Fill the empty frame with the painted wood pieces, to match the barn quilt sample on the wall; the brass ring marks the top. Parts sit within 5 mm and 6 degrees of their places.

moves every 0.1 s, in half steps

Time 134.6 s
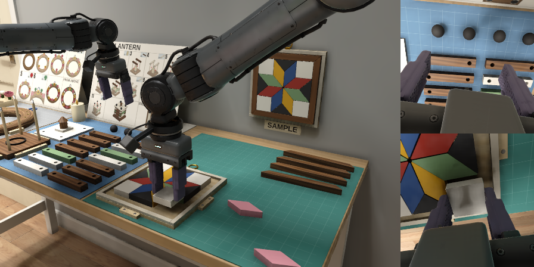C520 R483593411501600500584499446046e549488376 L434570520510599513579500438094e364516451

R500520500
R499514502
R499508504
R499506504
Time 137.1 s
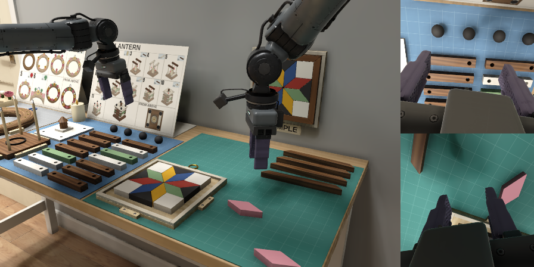C520 R535583430500600501500501400048e560470372 L434570520510599513579500438094e364516450

R557506523500532500500e473534479
R542508513500526500500e460546474
R545506512500524500500e459546478
R547506516500524500500e459548488
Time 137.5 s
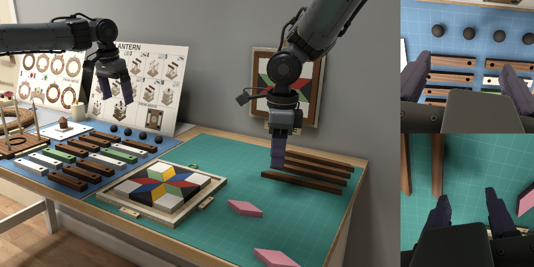C520 R545584434499600500479500402048e553479368 L434570520510599513579500438094e364516450

R564510524500534497500e448564500
R582514529500544497500e441578517
R565514522500538500500e457560523
R538508512500522500500e477532518
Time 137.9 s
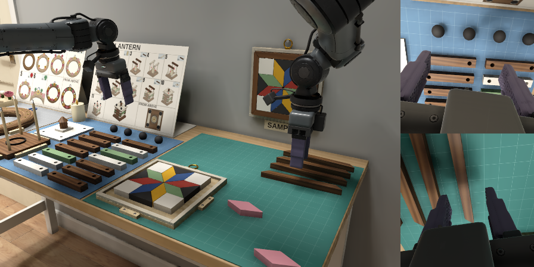C520 R559587438499600500453500412048e542493370 L434570521510599513579500438094e364516451

R517502507e490514510
R505500503500502497500
hold
R500500500500500500500
hold
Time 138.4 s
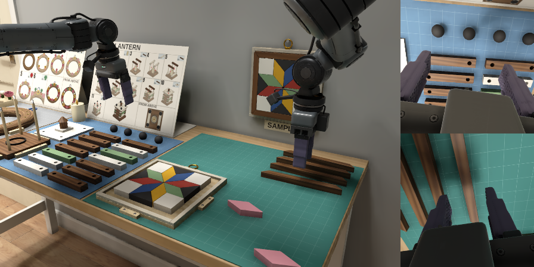C520 R561587439500600500452500413048e541494371 L434571520510599513579500438094e364516451

R500500500500500500484
R500512500
R500528500e487514505
R499540502e474526509
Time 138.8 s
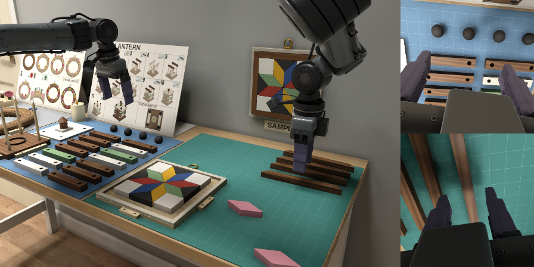C520 R561591439500600500452500413047e539496372 L434571520510599513579500438094e364516451

R500548500e467530511
R500540500e471524509
R498526499e479516505
R500512500
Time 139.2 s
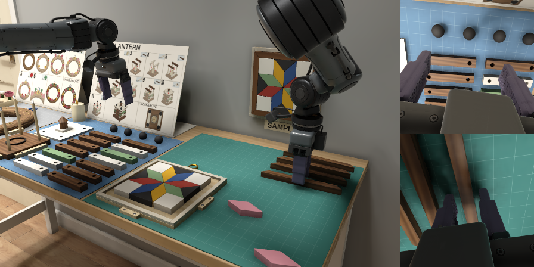C520 R560599439500600500452500413032e533501374 L434570520510599513579500438094e364516451

hold
hold
R500500500500500500476
hold
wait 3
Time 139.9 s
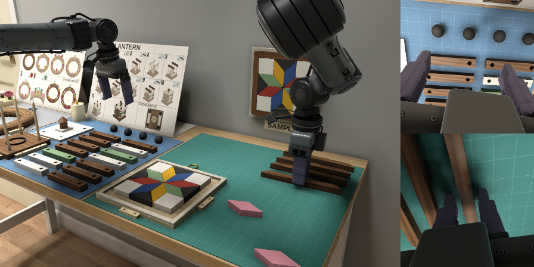C520 R560599439500600500452500412024e533501374 L434570520510599513579500438094e364516450

hold
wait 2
R500500500500500500492
R500494500
R500484500e491504496
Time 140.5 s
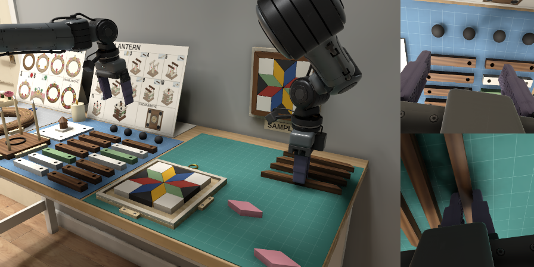C520 R560599439500600500452500413016e533501374 L434570520510599513579500438094e364516450

R500474500e483510496
R496468499500498500500e487506494
R480466493500486500500
R459468485500470500500
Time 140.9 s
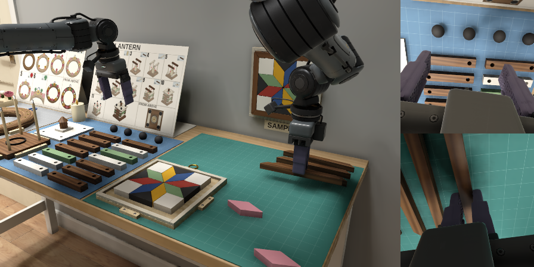C520 R559592439500600500456500410016e531502371 L434570521510599513579500438094e364516450

R435474478500454500500
R412478472499440502500
R400484468499432502500
R399490470500430500500
